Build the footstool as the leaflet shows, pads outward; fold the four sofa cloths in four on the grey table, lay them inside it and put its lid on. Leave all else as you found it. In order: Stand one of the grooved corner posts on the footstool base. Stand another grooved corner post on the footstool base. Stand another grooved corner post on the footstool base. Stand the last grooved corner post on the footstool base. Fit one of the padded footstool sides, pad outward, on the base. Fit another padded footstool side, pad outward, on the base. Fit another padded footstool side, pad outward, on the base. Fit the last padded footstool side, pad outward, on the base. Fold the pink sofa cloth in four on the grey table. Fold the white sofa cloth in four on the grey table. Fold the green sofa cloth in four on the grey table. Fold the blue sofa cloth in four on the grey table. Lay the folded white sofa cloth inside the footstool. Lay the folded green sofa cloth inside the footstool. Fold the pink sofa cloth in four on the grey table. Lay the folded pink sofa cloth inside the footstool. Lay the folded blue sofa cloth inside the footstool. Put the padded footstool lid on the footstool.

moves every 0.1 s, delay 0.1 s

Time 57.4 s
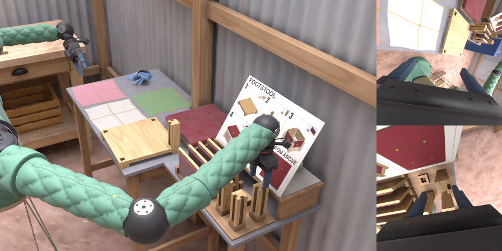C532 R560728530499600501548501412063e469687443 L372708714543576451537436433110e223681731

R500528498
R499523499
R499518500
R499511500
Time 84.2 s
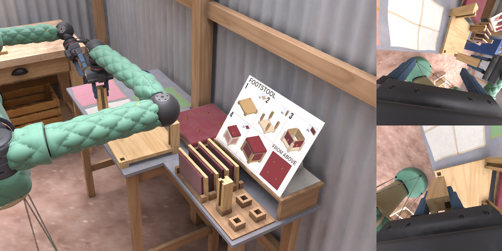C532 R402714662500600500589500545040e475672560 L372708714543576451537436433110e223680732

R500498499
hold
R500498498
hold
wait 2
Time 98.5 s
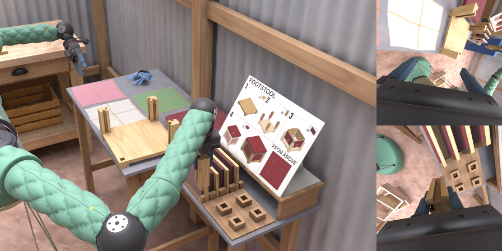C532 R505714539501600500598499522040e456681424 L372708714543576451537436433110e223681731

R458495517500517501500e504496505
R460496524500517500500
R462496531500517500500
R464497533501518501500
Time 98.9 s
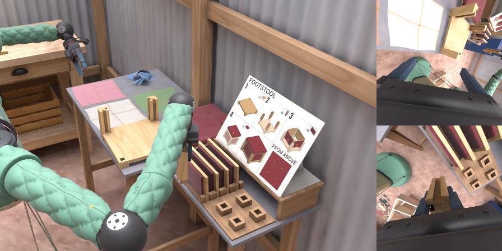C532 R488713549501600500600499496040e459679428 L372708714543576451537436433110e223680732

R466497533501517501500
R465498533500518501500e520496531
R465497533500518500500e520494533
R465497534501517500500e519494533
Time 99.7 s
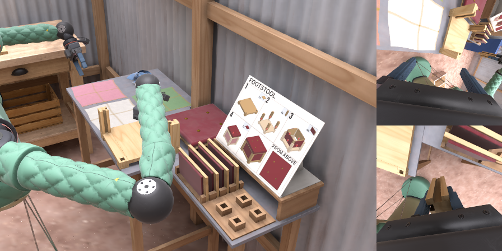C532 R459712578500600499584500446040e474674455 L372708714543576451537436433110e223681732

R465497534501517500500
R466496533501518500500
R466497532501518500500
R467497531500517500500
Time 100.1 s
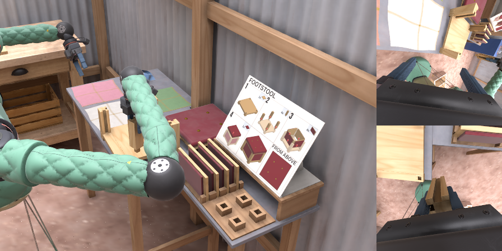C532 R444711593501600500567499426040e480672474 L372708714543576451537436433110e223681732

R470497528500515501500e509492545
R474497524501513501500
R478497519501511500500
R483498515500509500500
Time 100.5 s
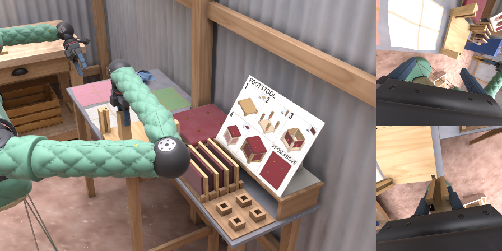C532 R433710604500600500551500414040e483668490 L372708714543576451537436433110e223681732

R487498511500507500500
R491498507501504500500
R495498503501502500500
hold
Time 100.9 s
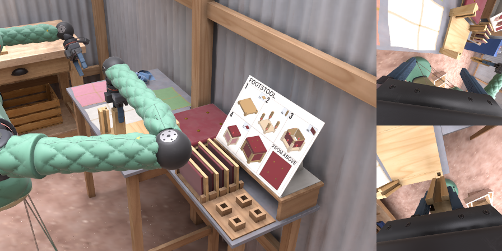C532 R429710608500600500545500411040e484667496 L372708714543576451537436433110e223681732

R500499499
hold
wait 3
R500499497
hold
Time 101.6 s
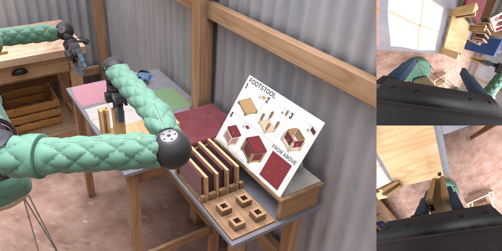C532 R429710608500600500545500411040e484667496 L372708714543576451537436433110e223681732

hold
hold
R499502499
R499506499
R499511499
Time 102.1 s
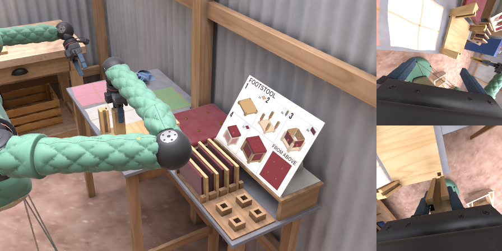C532 R429711608500600500545500411040e484668496 L372708714543576451537436433110e223681732

R500516498
R500521498
R499524499
R499525499e501513503
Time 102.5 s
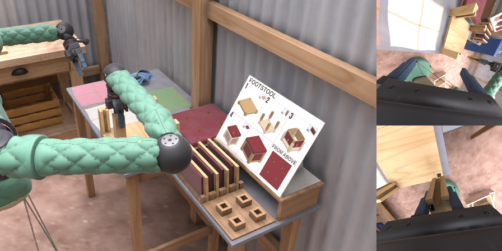C532 R429719608500600500545500411040e485674496 L372708714543576451537436433110e223681732

R499525499
R500522499
R500518499
R500513499
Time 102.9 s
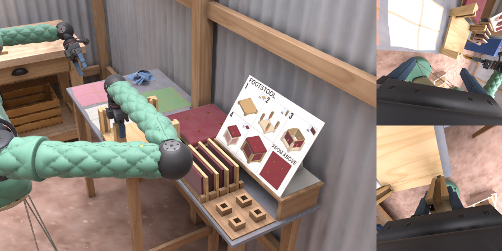C532 R429730609500600500545500411040e485679496 L372708714543576451537436433110e223681732

R499508498
R499504498
hold
hold
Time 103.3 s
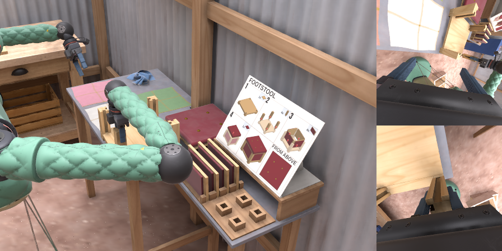C532 R429734608500600500545500411040e485681496 L372708714543576451537436433110e223681732

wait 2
R500500499500500501500
R500501499
R500503499
R500504499
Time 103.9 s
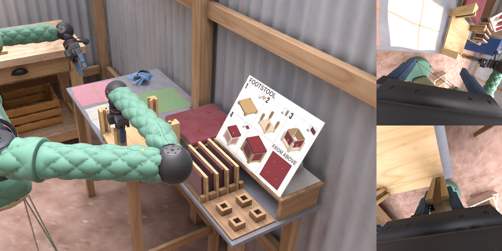C532 R429734609499600500545500411040e485681495 L372708714543576451537436433110e223681732

R499504499
R499504499
R499504499
R499504499
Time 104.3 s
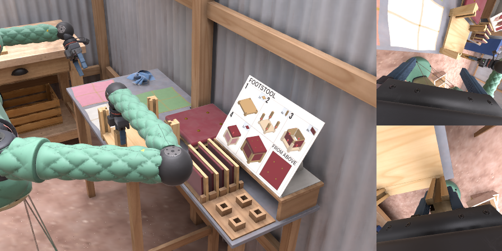C532 R429737609500600500545500411040e485683496 L372708714543576451537436433110e223681732

R499504498
R499504498
R499504498
R499505499
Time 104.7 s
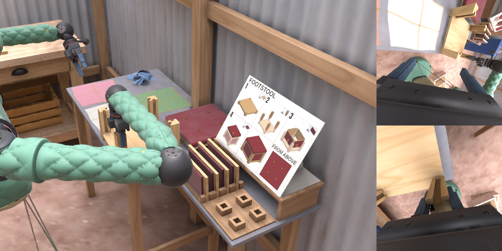C532 R429739609500600500545500411040e485684496 L372708714543576451537436433110e223681732

R499505499
R500504498
R500504498
R499504498
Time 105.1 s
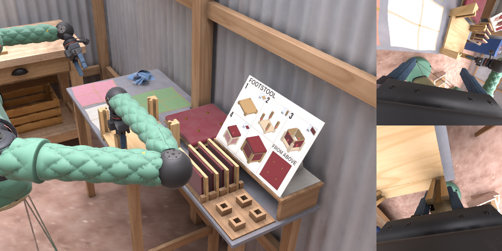C532 R429741609500600500545500411040e485685495 L372708714543576451537436433110e223681732

R499505498
R500506498
hold
R500499499
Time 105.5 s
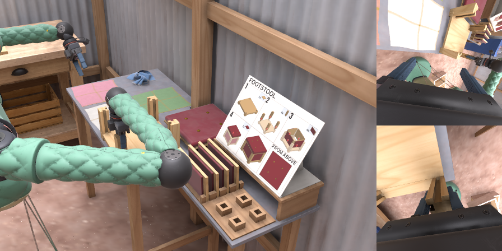C532 R429741609500600500545500411040e485685496 L372708714543576451537436433110e223681732

hold
hold
R499499498
hold
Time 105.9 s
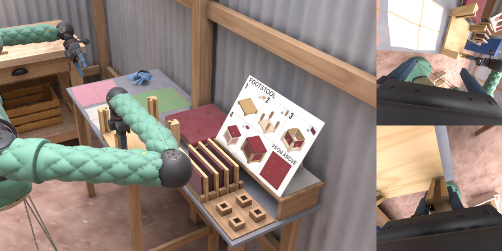C532 R429741609499600500545500411040e485685496 L372708714543576451537436433110e223681732

hold
R499499498500500500522
hold
hold
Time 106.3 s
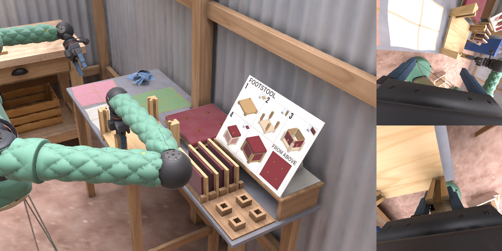C532 R429741609500600500545500411040e485685495 L372708714543576451537436433110e223681732

hold
hold
hold
R500494499
R500489499
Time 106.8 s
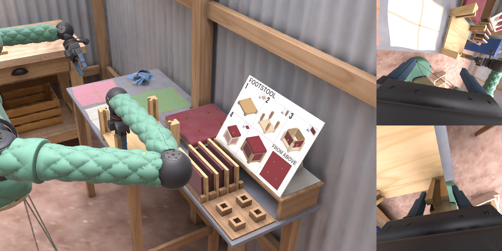C532 R429741608500600500545500411062e485685495 L372708714543576451537436433110e223681732

R500483499
R500477500
R500471500
R501468498
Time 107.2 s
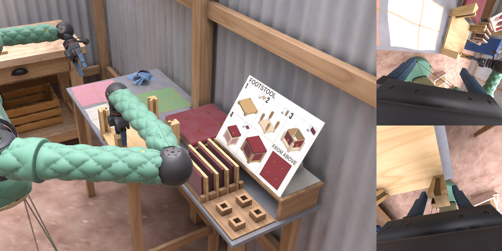C532 R429733609500600500545500411062e485681496 L372708714543576451537436433110e223681732

R507470494500496500500
R514476489500492500500
R521485484500487500500e497495479
R527493480500483500500e496499472
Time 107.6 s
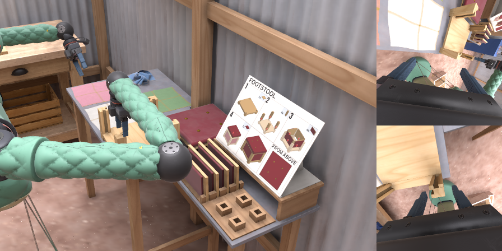C532 R433722606500600500552500415062e484676489 L372708714543576451537436433110e223681732

R529497478500482500500
R530497478500482500500
R530497479500482500500
R530497479500482499500
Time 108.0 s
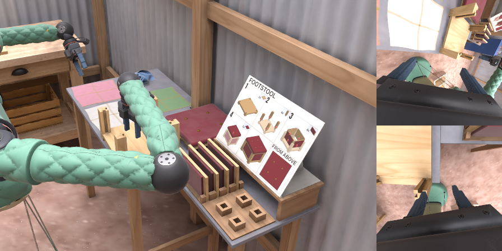C532 R446721597499600500573501431062e481677475 L372708714543576451537436433110e223681732

R529497479500482499500
R529497479500483500500
R529497479500483500500e493502478
R529497480500482500497e493499481
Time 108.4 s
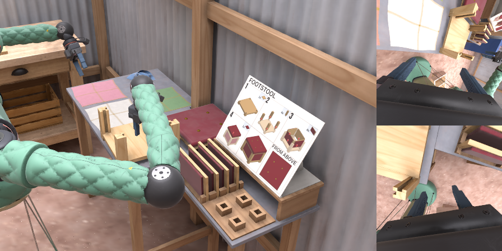C532 R459720589499600500588501453062e478679463 L372708714543576451537436433110e223681732

R528498484500482499500
R527499488500482499500
R526498491500482500496
R526499491500482500493
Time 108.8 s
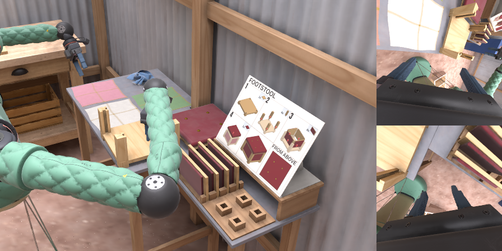C532 R471720583500600500598500478055e475679457 L372708714543576451537436433110e223681732

R525499490500482499500
R526499490500482499497
R526499491500483500500
R526499491500482500496
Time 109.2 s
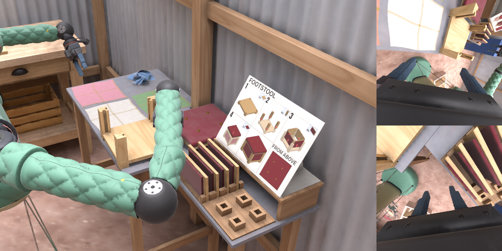C532 R482720580500600500600500505049e474680454 L372708714543576451537436433110e223681732

R525499491500482499500
R525499491500483499500e500500500
R522498492500485500500e500500499
R519498493500487500496e501500502
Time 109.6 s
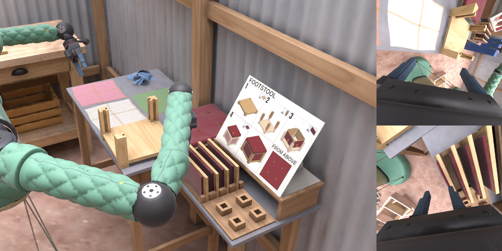C532 R493720576500600499595501531045e473680452 L372708714543576451537436433110e223680731

R516500494500489500500e501502502
R513499495501491500500
R509499496501493499500
R506498496500496499500
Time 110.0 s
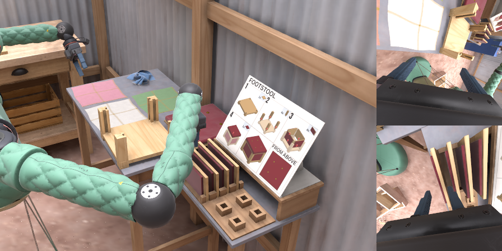C532 R500720574499600500589501545041e473681452 L372708714543576451537436433110e223681731

R503499497500498500500
R501499498500499500500
hold
hold
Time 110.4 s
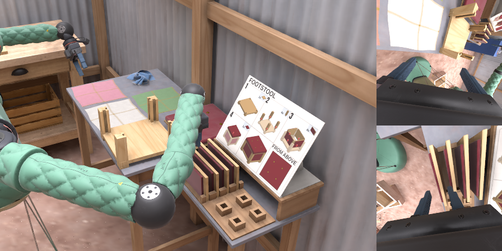C532 R501720574500600500588500548041e473681452 L372708714543576451537436433110e223681731

R499502499
R499506499500500500496
R499511499
R499515499500500500492
